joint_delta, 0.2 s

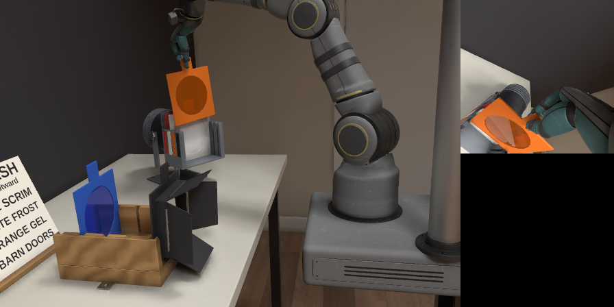R joints 32 19 13 59 -24 69 18, 515 -237 352, -9 -11 -99, 77 -63 0, 0, tips 13 33 104, 19 43 106, 4 46 105. Torso joints 467. Base. Camera 117 882 413, 24 -94 -26, -97 -23 -6

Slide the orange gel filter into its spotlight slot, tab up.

R496501497513489487506500t504509497i499492497m500497499 B500500500
